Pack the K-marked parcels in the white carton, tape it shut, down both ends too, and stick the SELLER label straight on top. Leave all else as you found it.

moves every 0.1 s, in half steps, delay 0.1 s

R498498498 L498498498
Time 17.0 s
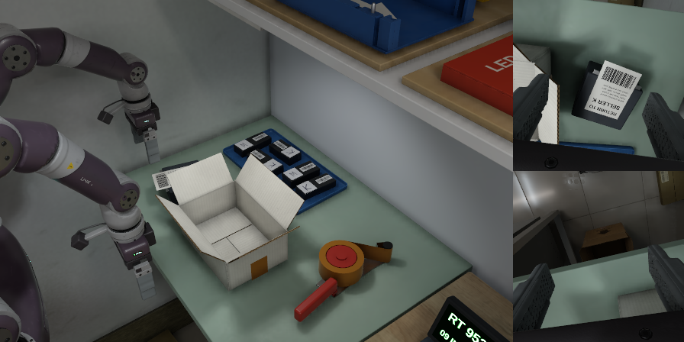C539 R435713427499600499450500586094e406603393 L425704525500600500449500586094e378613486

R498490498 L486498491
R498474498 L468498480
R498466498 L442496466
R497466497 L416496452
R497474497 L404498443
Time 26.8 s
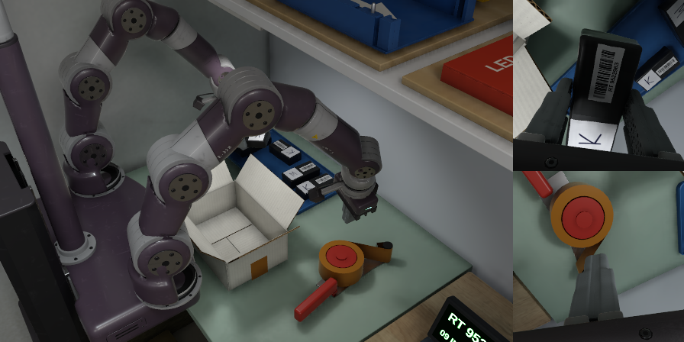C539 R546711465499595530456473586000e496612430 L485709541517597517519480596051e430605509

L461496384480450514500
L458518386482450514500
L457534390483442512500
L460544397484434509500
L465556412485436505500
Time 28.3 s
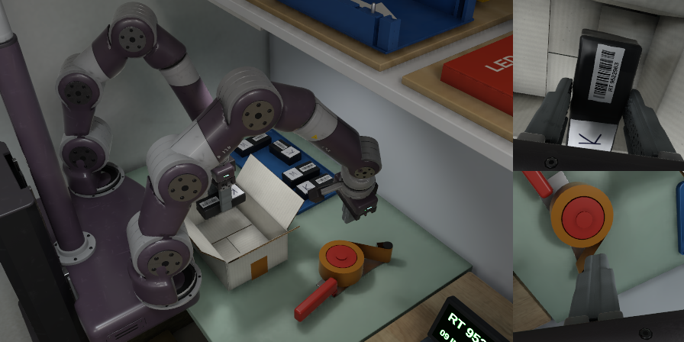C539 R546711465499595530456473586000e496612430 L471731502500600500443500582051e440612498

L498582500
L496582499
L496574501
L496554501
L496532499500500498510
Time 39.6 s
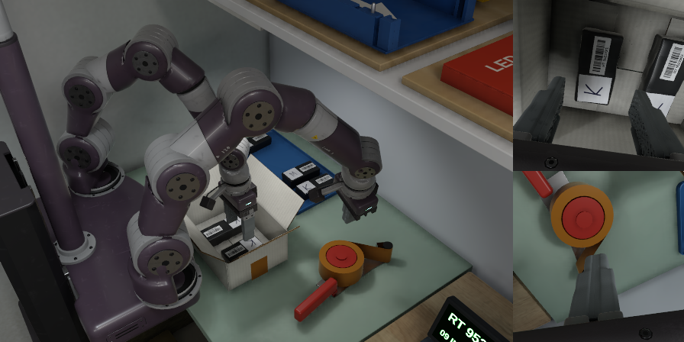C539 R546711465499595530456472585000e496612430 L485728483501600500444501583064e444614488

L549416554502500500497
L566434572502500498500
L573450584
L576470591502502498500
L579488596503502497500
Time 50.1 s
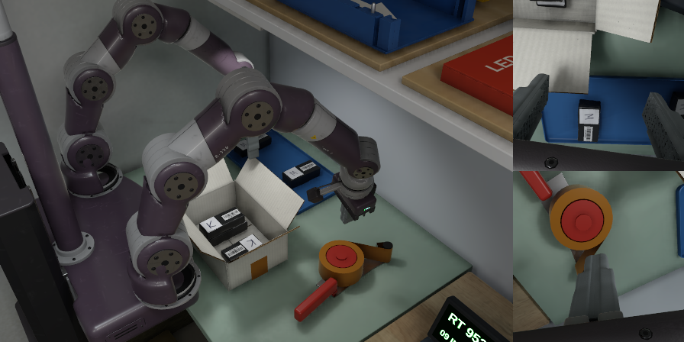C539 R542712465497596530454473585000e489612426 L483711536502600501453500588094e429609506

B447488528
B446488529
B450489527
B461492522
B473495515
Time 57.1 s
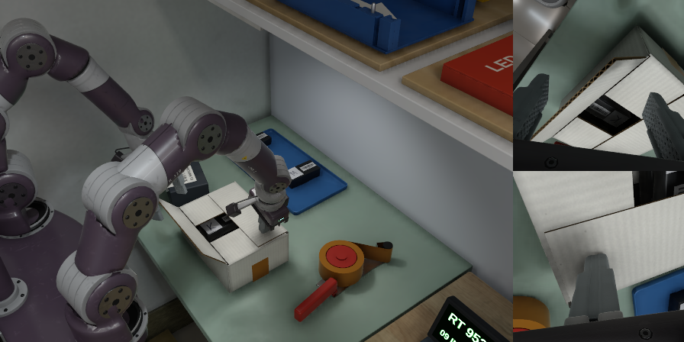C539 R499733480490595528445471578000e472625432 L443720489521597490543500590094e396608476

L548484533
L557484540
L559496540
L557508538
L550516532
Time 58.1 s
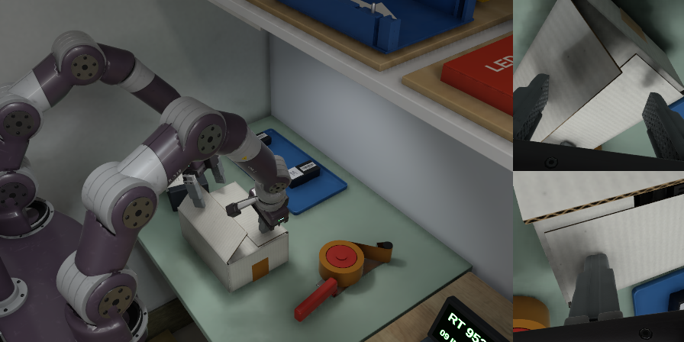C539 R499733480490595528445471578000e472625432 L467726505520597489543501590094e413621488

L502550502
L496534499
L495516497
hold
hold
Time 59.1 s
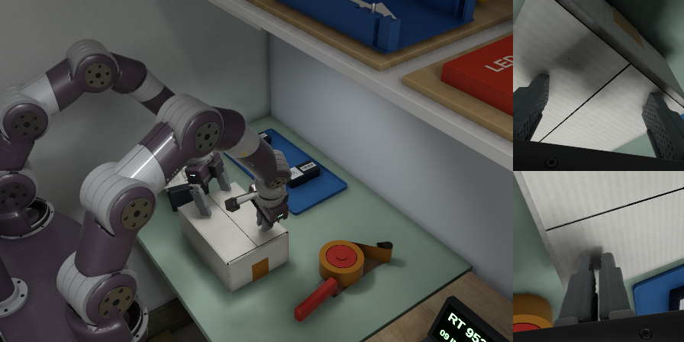C539 R499728479489596527451471582008e471622430 L468732506521597490543500590093e416624489

R525478479485578521507
R532496475483586523500
R537502472483588521509
R541508466482588516500
R544512461478588514510
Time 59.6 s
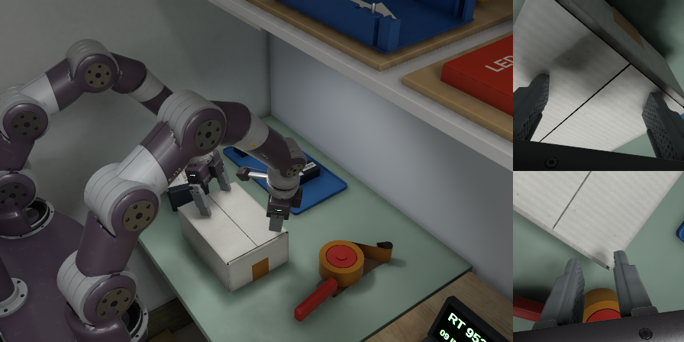C539 R508722472489597520531484594031e475621427 L468732506521597490543500590093e416624489

R549518456479588512500
R554522453477588509509
R551526454478588507500
R547530455478588505503
R544528459477590503500
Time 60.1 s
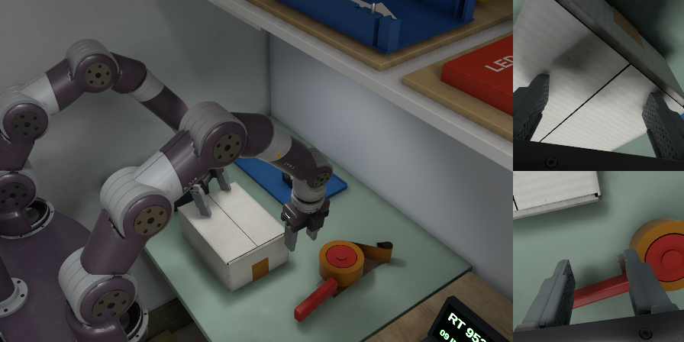C539 R522728460491599508591505541053e483627426 L468732506521597491543500590093e416624489

R539526464477590501500
R534526469478590499500
R529526472480588499500
R524532475478588497500
R519538478480580496500
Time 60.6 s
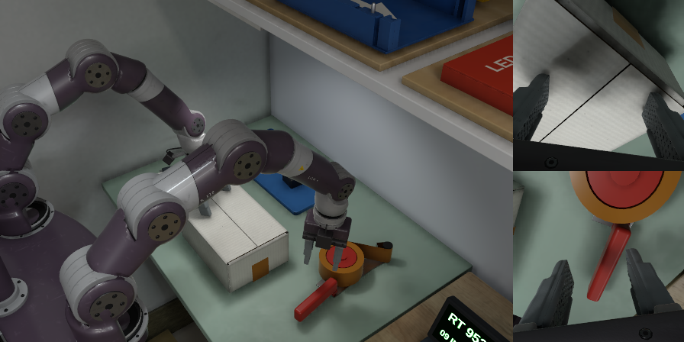C539 R532736451490599494591507458053e491637427 L468732506521597491543500590093e416624489

R510536484486554497500
R500528490492526498500
R498516498
R498504500500502498500
hold
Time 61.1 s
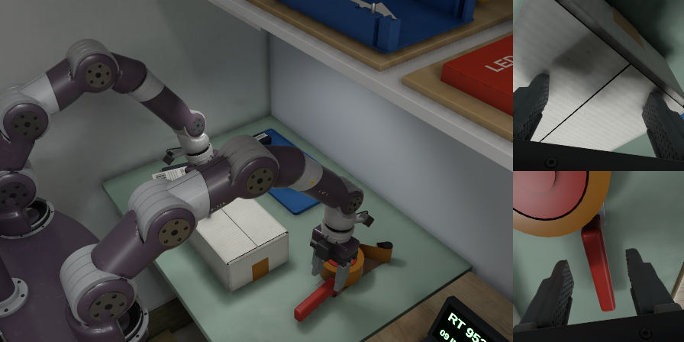C539 R534743448489599488571500430053e494643428 L468732506521597491543500590093e416624489

hold
hold
hold
R497498503
hold
hold
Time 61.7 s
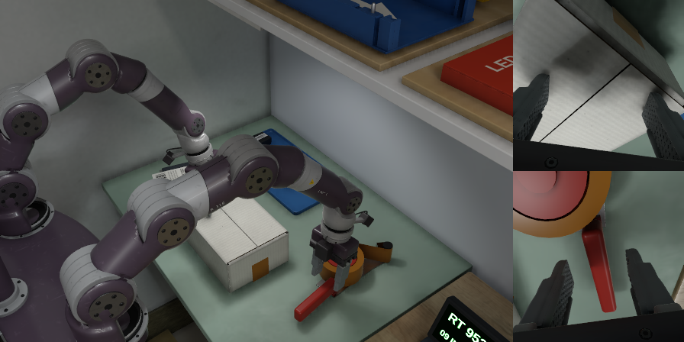C539 R534743448489599489571500429053e493643428 L468732506521597491543500590093e416624489

hold
R496510499
R494522499
R493532496500498500500
R491540494
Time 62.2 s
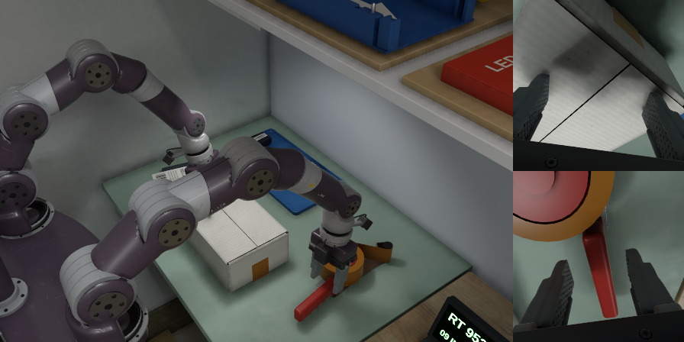C539 R533746448489599489571500429053e494644428 L468732506521597491543500590093e416624489

R491544494
R493542494
R493532496
R495518497
R496508499
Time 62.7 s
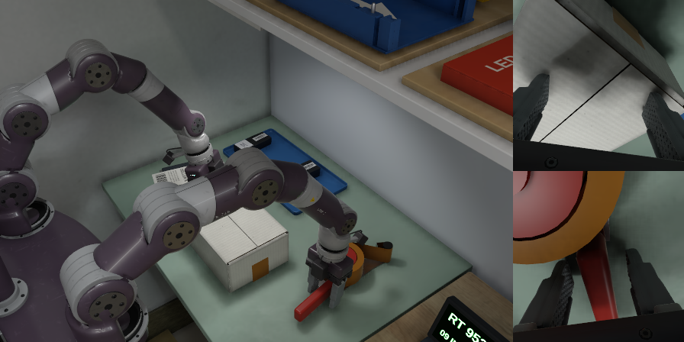C539 R532757446489599489571500430053e496651429 L468732506521597491543500590093e416624489

hold
hold
R500498500500500500460
R500498500500500500460
R498498502500500500460
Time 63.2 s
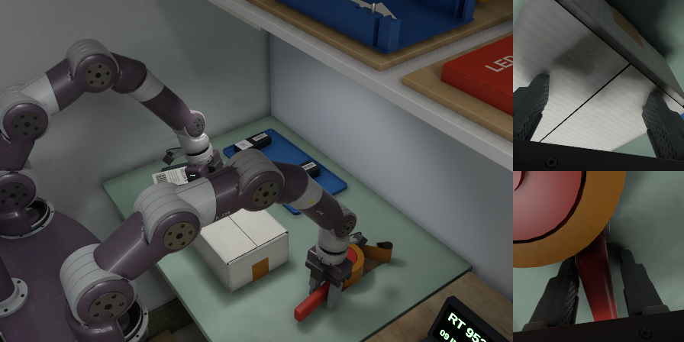C539 R532758446489599489571500430026e496651429 L468732506521597491543500590093e416624489

R498498502500500500490
R498498500500500500490
R498498500500500500490
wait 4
R500486502
R500468502500498500500
R498438502503490497500
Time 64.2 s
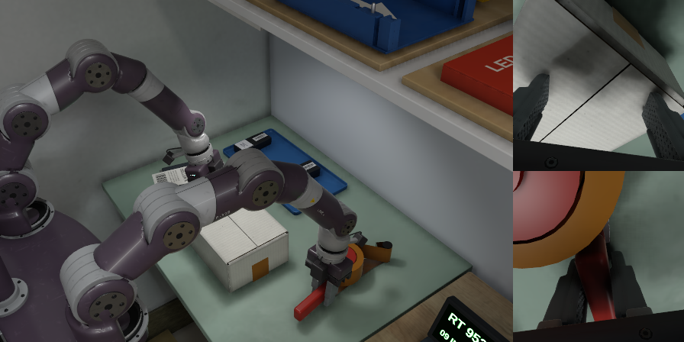C539 R531755446488599488572500430026e495649429 L468732506521597491543500590093e416624489

R494412499508480494500
R493406494516454485500
R492414492519430478500
R488428491519420471500
R490438491515418469500
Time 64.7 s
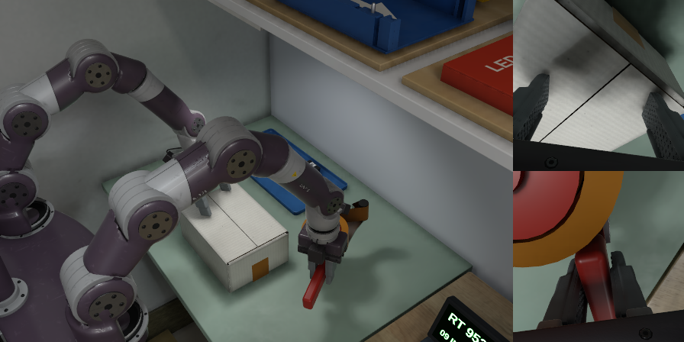C539 R530736445504600498594495465026e487631424 L468732506521597490543500590093e416624489

R494440492511420461500
R497442493508426457500
R499454496504444464500
R498470498499466475500
R500478500501476480500
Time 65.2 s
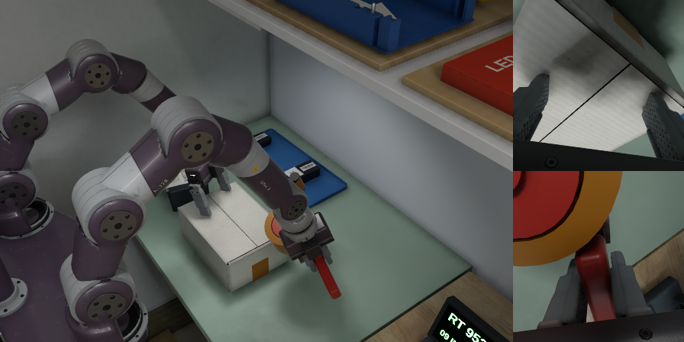C539 R529723443533593517589464527026e473615414 L468732506521597490543500590093e416624489

R500476500501476480500
R498476500500478482500
R495478505501480486500
R495480505501482486500
R495480505500478484500
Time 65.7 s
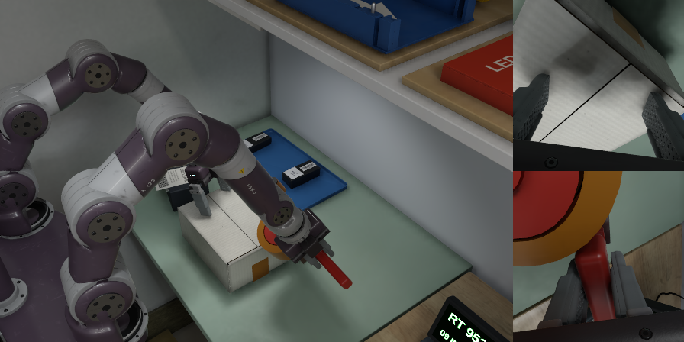C539 R530717442546586524572448546026e468610410 L468732506521597491543500590093e416624489

R495480505498476481500
R496478501499476479500
R497474497496472474500
R500464492488454462500
R499456485479440450500
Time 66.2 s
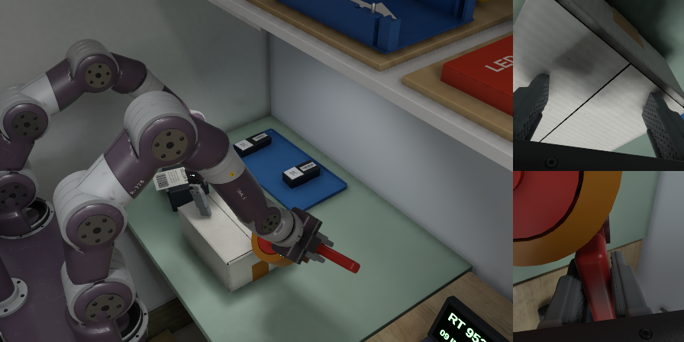C539 R531710441558574535539437568026e464608406 L468732506521597490543500590093e416624489

R493460484471438446500
R489466487469446448500
R482470496471458448500
R476472505477470450500
R472474516483480449500
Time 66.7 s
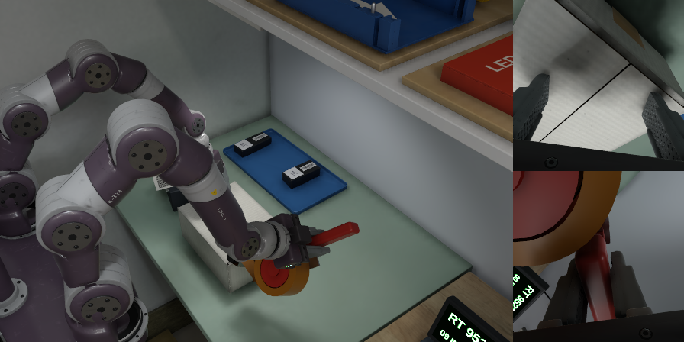C539 R528702439569554547476455586026e460608401 L468732506521597491543500590093e416624489

R468474523489486448500
R467474527495490450500
R464474531497492448500
R461474534499492449500
R459476538501494449500
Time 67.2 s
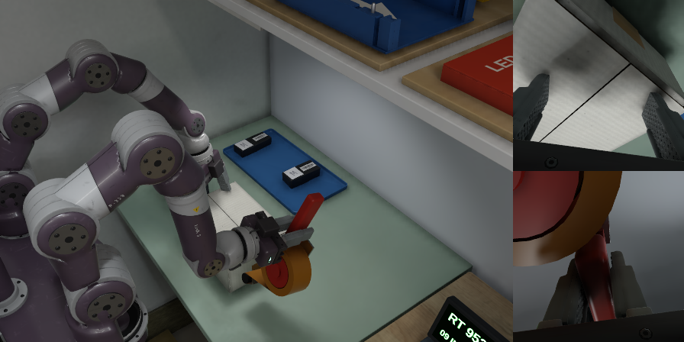C539 R519695446583515554449483584026e460619409 L468732506521597491543500590093e416624489

R456480541505496450500
R456488541506496456500
R466498533502496472500
R479502522501498486500
R490500510
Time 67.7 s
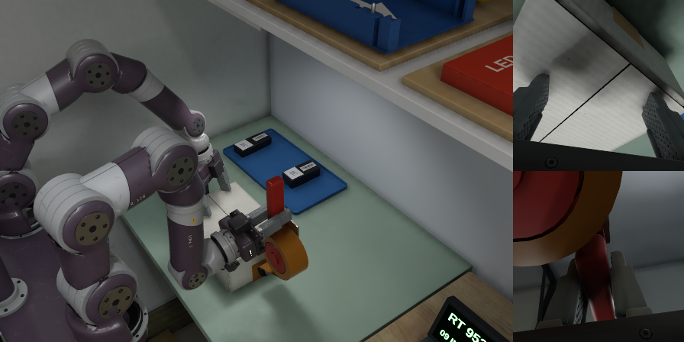C539 R510693455582485556443499582026e461633422 L468732506521597490543500590093e416624489

R496500501
R498498500498498498500
hold
hold
R490498506
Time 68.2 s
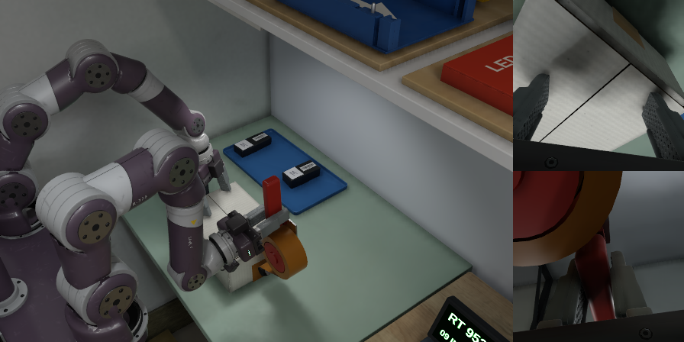C539 R509693456581485557443500582026e461634422 L468732506521597491543500590093e416624489

R481500512e481504510
R473500520e467506509 Le504508501
R471498526e466502513
R478500524e476502515 Le506506501
R486498517
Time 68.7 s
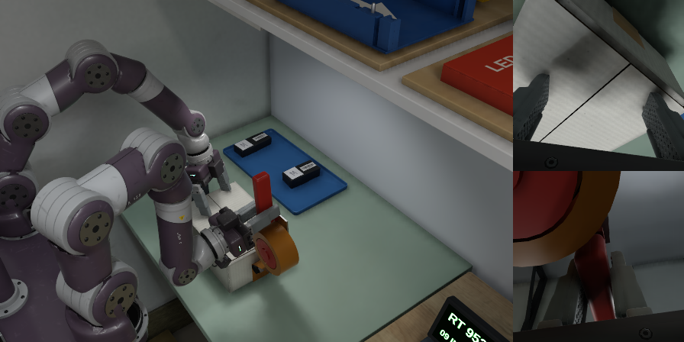C539 R504694460581485556443503582027e454635425 L468732506521597491543500590093e416624489

R491498510
hold
R497496503
R497496503
R497494505
R488480516500500498500
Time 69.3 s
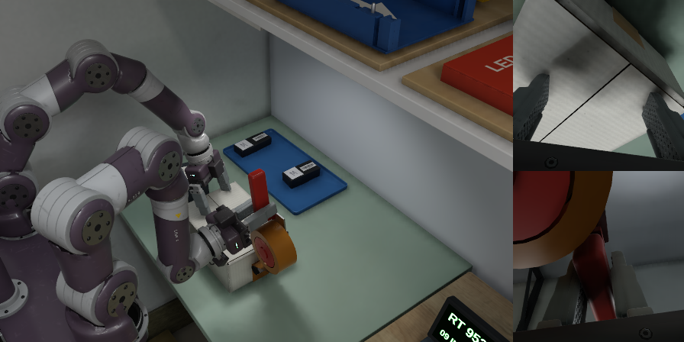C539 R503694461581485557443503582027e453635426 L468732506521597491543500590093e416624489

R480464526495500495500
R476458534491500494500
R476460535490498491500
R476466535488498489500
R476470535488498491500e478476505
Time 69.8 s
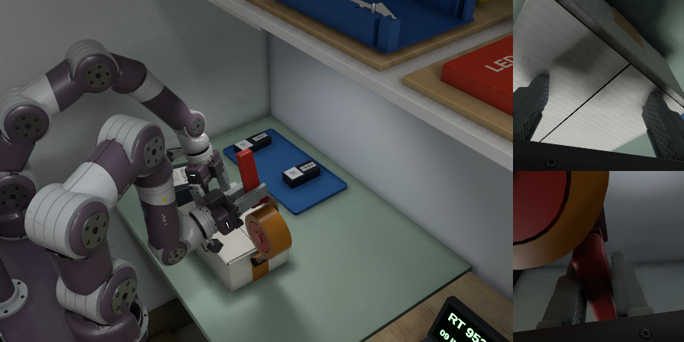C539 R498686468580485558444518581027e447628425 L468732506521597491543500590093e416624489

R475472539486498491500e482476516 Le505502503
R472474543486498489500
R472486543488498489500
R472494541488498491500
R473496539491500494500
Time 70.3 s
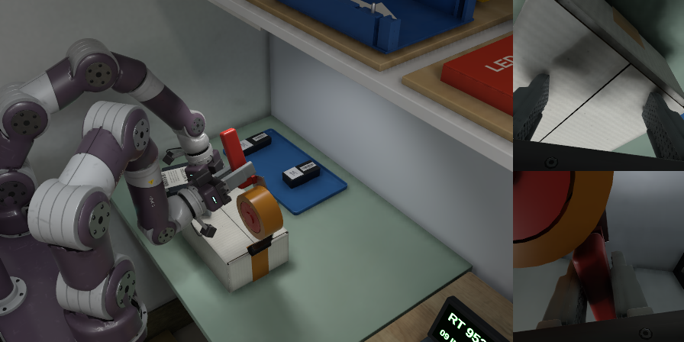C539 R491681479578486561448540575027e441623429 L468732506521597490543500590093e416624489

R473500537497500497500
R476504532
R482504525500498500500
R491504514
hold
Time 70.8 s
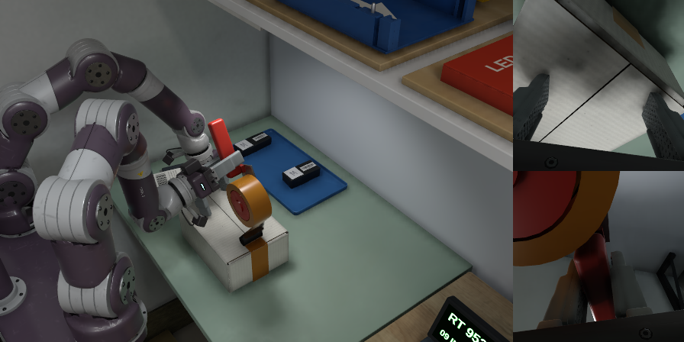C539 R485681487577485562449544574026e437623432 L468732506521597490543500590093e416624489

hold
hold
L493490496502500498500
L490464498503500497491
L490430500504500493500
L484410500506500491480
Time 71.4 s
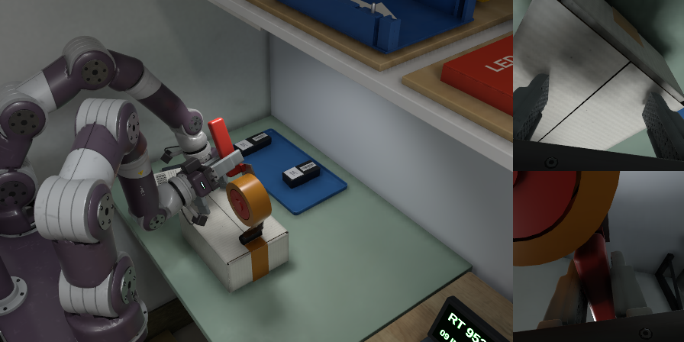C539 R485681487577486562449544574026e437623432 L467727506523597492543498590084e411619487

L479398503509498490500
R498504500 L474390506507496487484
R494506507498500500500 L467378511508494483500
R489508514496500499500 L460372513508494481483
R480512524491500496500 L458368515508494481500
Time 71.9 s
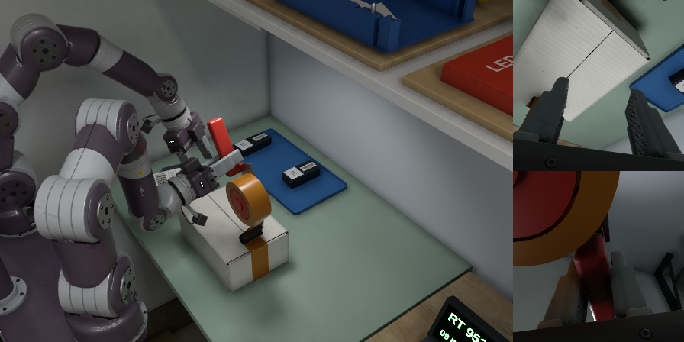C539 R485681488577486562449546573026e436624433 L460697509536593500538485591044e389602476

R474518533487500493500 L456376515508494481484
R468520542484500490500 L459394511506494483500
R467524548484500490500 L464414506503494486490
R466524550484500490500 L478450499502498492500
R466526550484498490500 L491480486498504498493
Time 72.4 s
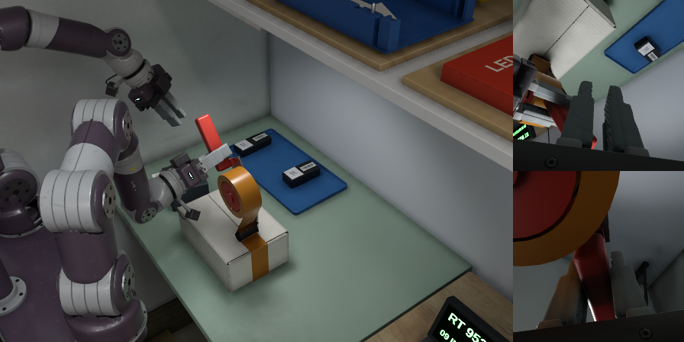C539 R477685499576487564456562565026e431629441 L450669512550586508530474592015e371596464

R463526553486498491500 L510506465496510501500
R460528561486500491500 L527524445495516503494
R451530571486500491500 L536536432495520505500
R445532578485498493500 L536542432494522507500
R443532581487498493500 L529548445496522507500
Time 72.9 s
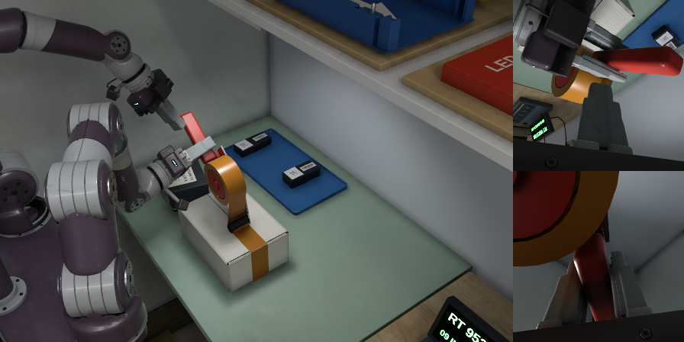C539 R466692514575489565464577553026e425635448 L454673501549587500540477589000e373597465

R445530582489498493500 L521554460500520508500
R449524572491498494500 L515566469504518511500
R455520562495498497500 L512578474506520512500
R464514551496498499500 L511586478508520512500
R469510546500498500500 L511594480509518514500
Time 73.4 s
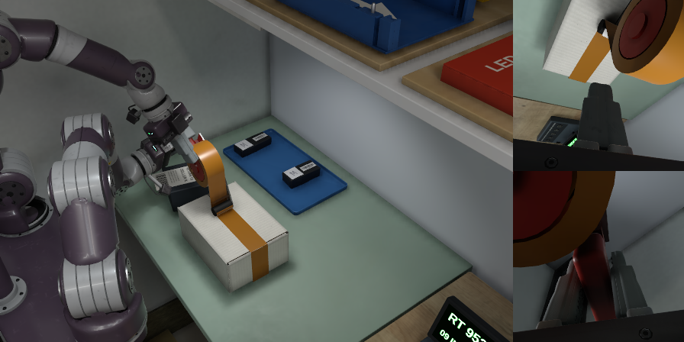C539 R452699535574492567472586542027e417647457 L460689491540591493558481579000e384600469

R472506541502498500500 L508596483509516514500
R473506537502498502500 L505594487508514512500
R476506534502500502500 L502586490506510508500
R479504530 L502576492505506505500
R481502522 L501564496
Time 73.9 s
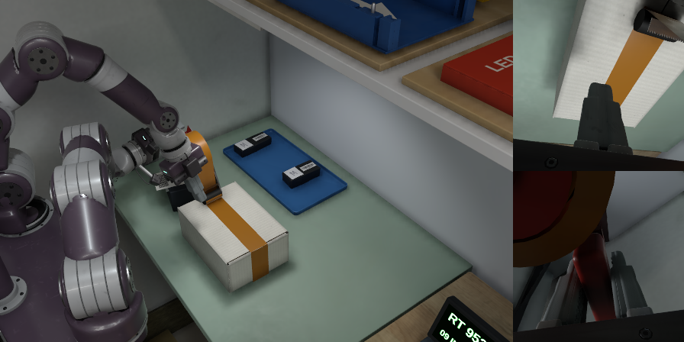C539 R444701547573493567474589538027e413655462 L462715488527596494570484569000e402609474

R484502517503498503500 L500554498
R489500512 L498542498
R494498509 L499532496
R494500507506500501500 L499522496
R494498507 L500516498
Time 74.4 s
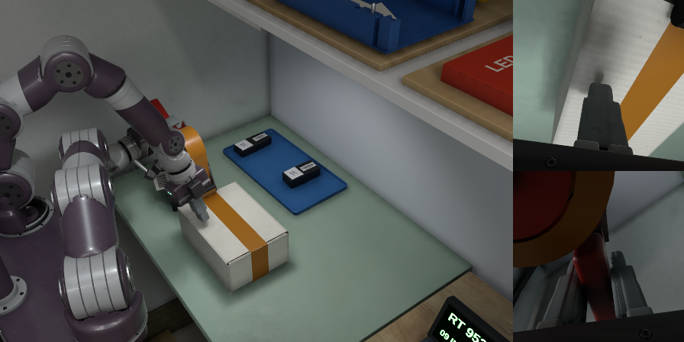C539 R440701552573494568474589537027e411659463 L462729487526596495571484568000e409617476

R494494507507500504500 L500514498
R494490507507500504500 L501512496
R494494509 L501510496
R496504507 L501512496
R503508497
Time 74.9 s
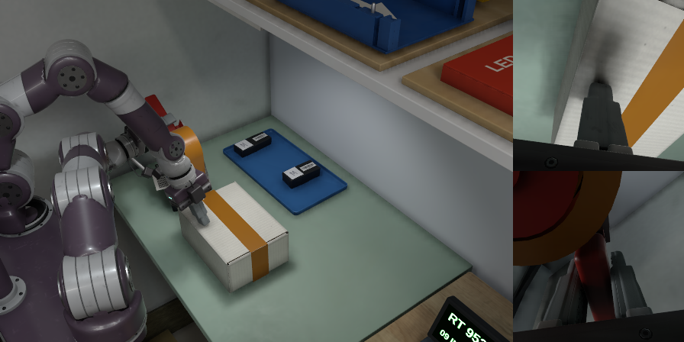C539 R438701556574492567471586542026e410664464 L462732488527596496571483568000e410619477

R510506484
R515502479
R515500479
R511500488
R508500494
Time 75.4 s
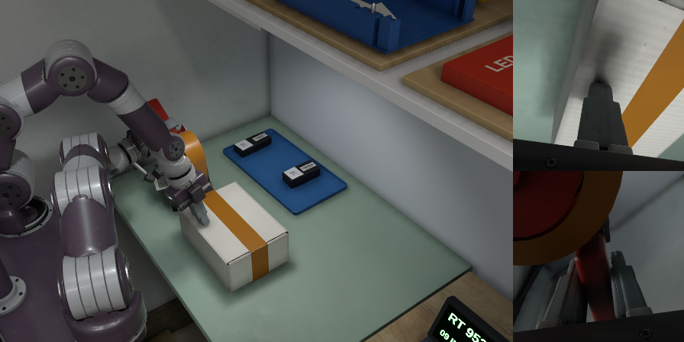C539 R440703552573492568470585543026e411662464 L462732488527596496571483568000e411619477

hold
hold
R504506493
R506514493
R506522493
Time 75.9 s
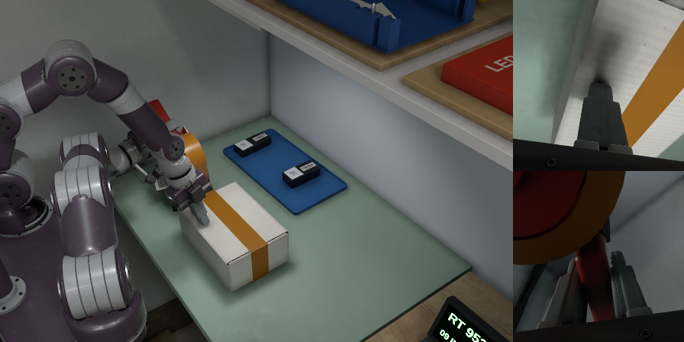C539 R440704552573491567470585543026e411663464 L462732488527596496571483568000e411619477

R506526491
R506524493
R506516493495500497500
R510498484502500502500
R518478473510500509500
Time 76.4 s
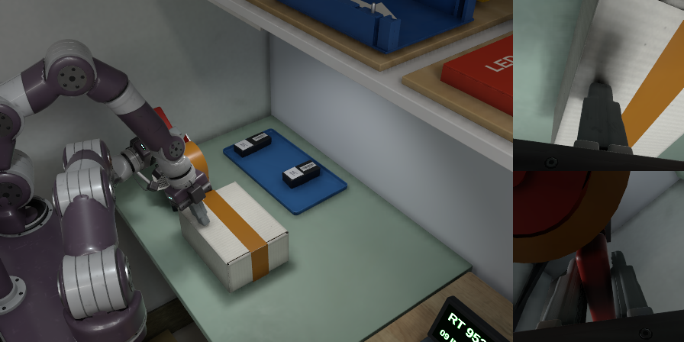C539 R441709550573491567468583545027e411665464 L462732488527596495571483568000e411619477

R530460460521500515500
R536452449529502519500
R533458452525502516500
R527470463518502510500
R517486477507502504500
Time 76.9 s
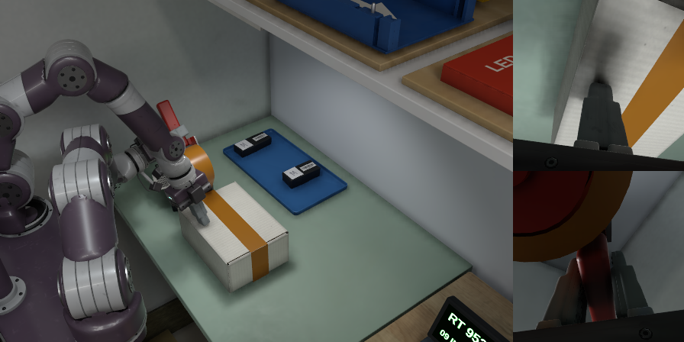C539 R448699540575488565455563564027e415653459 L462732488527596496571483568000e411619477

hold
hold
hold
R491502514489500493500
R478506532486500491500 L501508496
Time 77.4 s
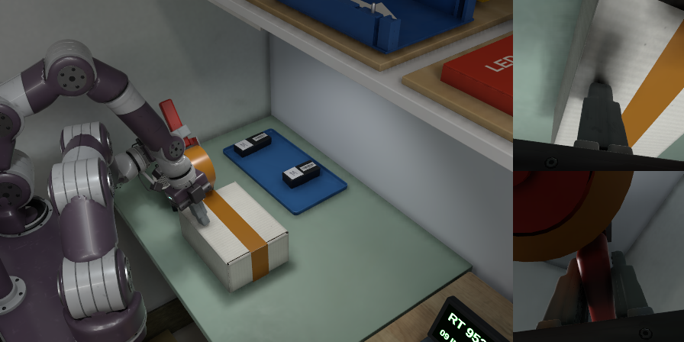C539 R448699540576488564456563564027e415653460 L462732488527596496571483568000e410619477

R469506544486498491500 L501490496
R467506548484498490500 L501464496
R471492537484500488500 L501430496
R477478521486498489500 L499408496
R480462516486498491500 L496392499497496495500
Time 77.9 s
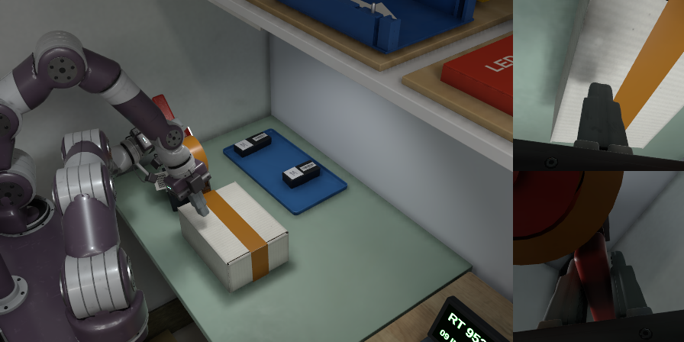C539 R442699551575489566462574555026e411659463 L462719488527596495571483568000e404611474

R484454515484500490500 L495380505494488490500
R486456517484500488500 L491370512491480486500
R488470516486498489500 L487366520488476481500
R494486509486500489500 L484380523488476481500
R498498498484500488500 L484402523489476483500
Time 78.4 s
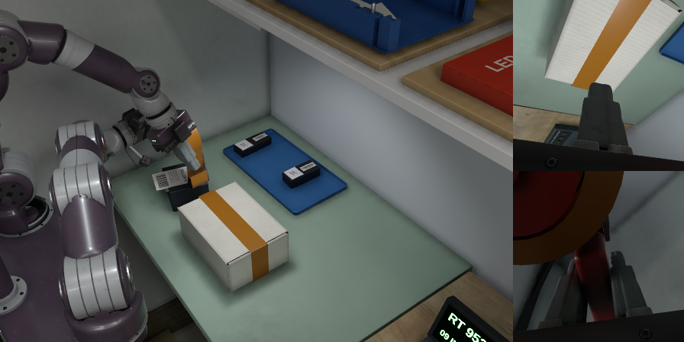C539 R438690555574491567468583546026e410655462 L460688492540591494557480580000e386601470

R508502483486500491500 L484426525492478488500
R519502471489500493500 L484448527498482491500
R528500459 L483458531499484494500
R535494446 L482464535501486494500
R544490432 L479470538503486497500
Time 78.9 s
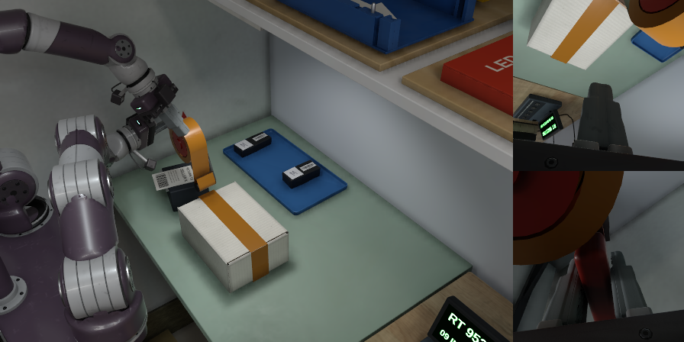C539 R444691547573493568473588538026e413647459 L455671501551586498539479590000e372597465

R555488418502502500500 L479476540504486499500
R565482404505502503500 L478482544506488499500
R571480397509502506500 L477492546512490501500
R563482414508500510500 L477512540523496507500
R552480436507496516500 L477534536536504514510
